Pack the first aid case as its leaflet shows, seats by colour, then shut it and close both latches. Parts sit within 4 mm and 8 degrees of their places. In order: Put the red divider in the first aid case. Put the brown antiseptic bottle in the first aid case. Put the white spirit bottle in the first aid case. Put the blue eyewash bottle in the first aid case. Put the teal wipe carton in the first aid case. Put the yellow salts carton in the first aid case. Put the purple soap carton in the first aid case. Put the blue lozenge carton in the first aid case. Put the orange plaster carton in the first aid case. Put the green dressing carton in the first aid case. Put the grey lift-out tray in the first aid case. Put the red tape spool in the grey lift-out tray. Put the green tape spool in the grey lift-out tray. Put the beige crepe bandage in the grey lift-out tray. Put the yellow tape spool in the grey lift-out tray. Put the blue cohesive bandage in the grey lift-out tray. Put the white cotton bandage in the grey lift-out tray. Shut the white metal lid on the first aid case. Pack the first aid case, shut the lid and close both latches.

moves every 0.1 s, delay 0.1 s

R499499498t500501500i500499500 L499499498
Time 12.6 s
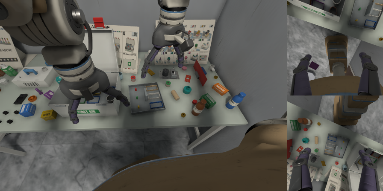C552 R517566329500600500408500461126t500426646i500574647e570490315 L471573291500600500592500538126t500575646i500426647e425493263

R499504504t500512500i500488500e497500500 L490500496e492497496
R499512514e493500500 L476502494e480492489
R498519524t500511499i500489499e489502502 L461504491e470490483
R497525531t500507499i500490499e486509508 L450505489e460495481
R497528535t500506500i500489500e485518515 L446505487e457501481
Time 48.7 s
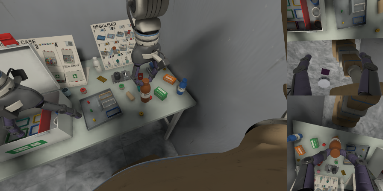C552 R499575320500600500415500447019t500482645i500518645e553491315 L434578283500600500592500538126t500575646i500426647e396493247

R473498467499500500500
R479498474
R489498485
R497498494
hold
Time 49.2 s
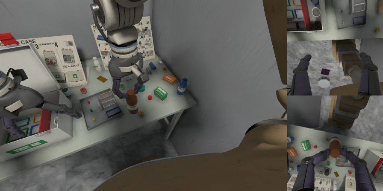C552 R490574309500600499415500447019t500482645i500518645e544491312 L434578283500600500592500538126t500575646i500426647e396493247

hold
hold
hold
B502502503
B507507514
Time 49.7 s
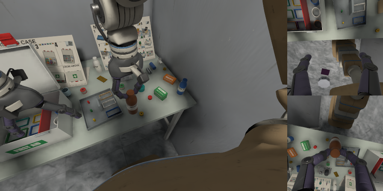C552 R490574309500600499415499447019t500482645i500518645e544491312 L434578283500600500592500538126t500575646i500426647e395493247

B514515528
B521524543
B527531555
B532537565
B535541572
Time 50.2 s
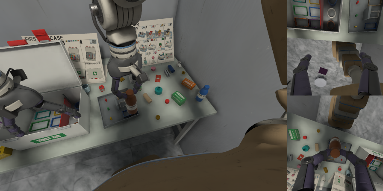C552 R489575309500600499416499446019t500482645i500518645e543491311 L433578284500600500592500539126t500575646i500426647e395493246

B536542575
B536542575
B534539569
B530534560
B525529550
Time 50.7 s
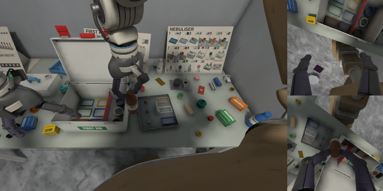C552 R490575309500600499415500447019t500482645i500518645e545491311 L434578283501600500592500538126t500575646i500426647e396493246

B518521537
B511512522
hold
hold
hold
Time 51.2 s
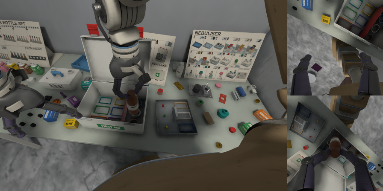C552 R491574309500600499415499447019t500482645i500518645e545491312 L434578283500600500592500538126t500575646i500426647e396492247

hold
hold
hold
hold
hold
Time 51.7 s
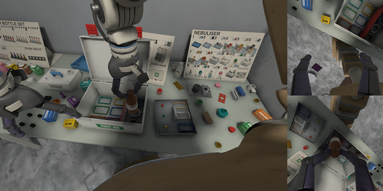C552 R490575309500600499415500447019t500482645i500518645e544491312 L434578283500600500592500538126t500575646i500426647e396493246

R497506499500499500500
R493515499500498500500
R494528499
R498538499
R501543498
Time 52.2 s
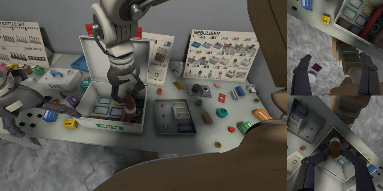C552 R488586309501600499416500445019t500482645i500518645e539498315 L434578283500600500592500538126t500575646i500426647e396493247

R502540499
R502534499
R501527499e494516506
R501522499e494513504
R501516498e496510503
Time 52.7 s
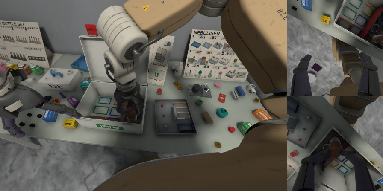C552 R488604309500600499416500445019t500482645i500518645e535509319 L434578283500600500592500538126t500575646i500426647e396493246

R501508499
hold
hold
hold
R501499499502500501500
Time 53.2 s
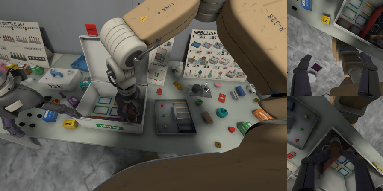C552 R488607309500600499416500445019t500482645i500518645e534510320 L434578283500600500592500538126t500575646i500426647e396493246

R500500499503500502500
hold
hold
hold
R501499500
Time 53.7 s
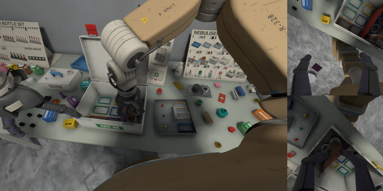C552 R487607309498600502416500445019t500482645i500518645e534510320 L434578283500600500592500538126t500575646i500426647e396493246

R501500500
R501502499
R501503499
R501503499
R501503500
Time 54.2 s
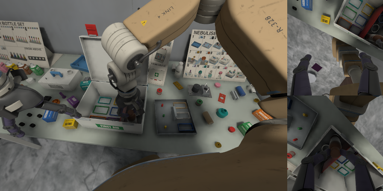C552 R487609309498600502416500445019t500482645i500518645e534511320 L434578283500600500592500538126t500575646i500426647e396493246

hold
R501500499
hold
hold
R501501499
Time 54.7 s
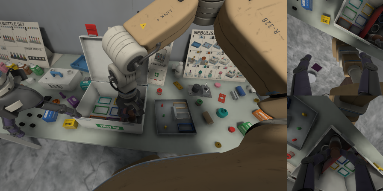C552 R487610309498600502416500445019t500482645i500518645e534512320 L434578283500600500592500538126t500575646i500426647e396493246

R501504499
R501506499
R501506499
R501504499
R501503499
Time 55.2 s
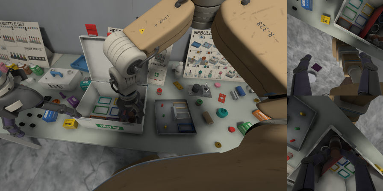C552 R487613309498600502416500445019t500482645i500518645e533514321 L434578283500600500592500538126t500575646i500426647e396493246

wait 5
Rt500512495i500482493
Rt500499500i500499500
Rt500498500i500502500
Rt500496500i500504500
Rt500494500i500506500
Rt500493500i500507500
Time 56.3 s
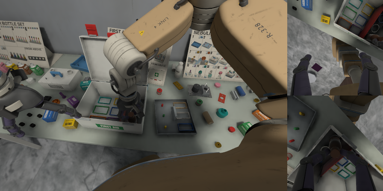C552 R487614309498600502416500445028t500477645i500522646e533515321 L434578283500600500592500538126t500575646i500426647e396493247

Rt500496501i500505501
R501499499
hold
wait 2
R501485500
R503470502
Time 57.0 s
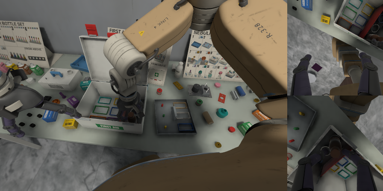C552 R487612309498600502416499445037t500473646i500527647e533513321 L434578283500600500592500538126t500575646i500426647e396493246

R510462511500501500500t500499500
R518464522500502500500
R525477534500503500500e531485505
R530490541499504499500e531494507
R532498544499505499500e529501508
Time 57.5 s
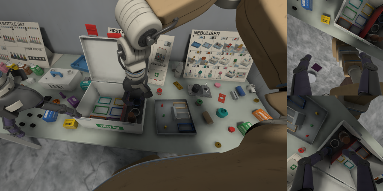C552 R497598323498600501414499449038t500472646i500527647e548504322 L434578283500600500592500538126t500575646i500426647e395493247

R533500545500505499500
R533500545501504500500
R532500543500504500500
R532500543500504499500
R532500544501504499500
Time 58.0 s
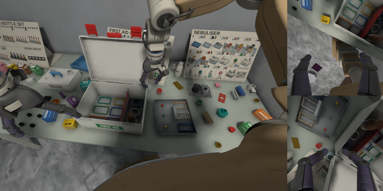C552 R513598348499600500410499456038t500472646i500527647e560507326 L434577283500600500592500538126t500575646i500426647e395493246

R531501542501505499500e508512506
R529500540501505499500
R525500535e499514506
R519499526501502500500
R511499514
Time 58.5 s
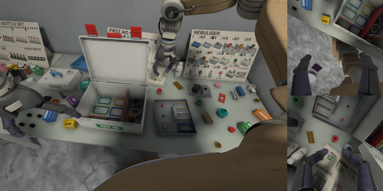C552 R527599367499600500408499461038t500472646i500527647e564513328 L434578283500600500592500538126t500575646i500426647e395493246

R504498504
hold
hold
hold
hold
R499499498
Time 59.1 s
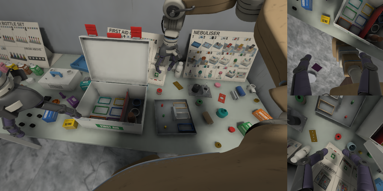C552 R528599369499600501408500462038t500472646i500527647e564513328 L434578283500600500592500538126t500575646i500426647e395493246

R498499498
hold
hold
hold
B502498495
B507491481
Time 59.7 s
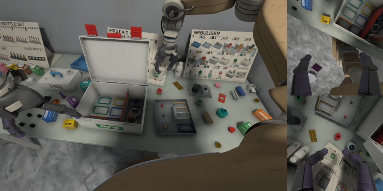C552 R528599369499600501408500462038t500472646i500527647e564513328 L434578283500600500592500538126t500575646i500426647e396493247

B513483464
R504501501499500500500 B517478454
B517478454
R501499499 B512484466
B506493483
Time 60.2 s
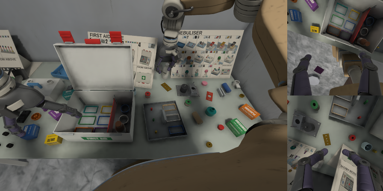C553 R528600369500600500407500462038t500472646i500527647e564513327 L433578283500600499592500538126t500575646i500426647e395493246

hold
hold
hold
hold
hold
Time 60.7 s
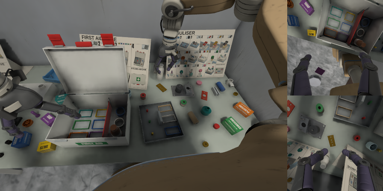C552 R528599369500600500408500462038t500472646i500527647e563513329 L434578283500600500592500538126t500575646i500426647e396493247

hold
hold
hold
hold
R501499501501500500500t500499500i500501500
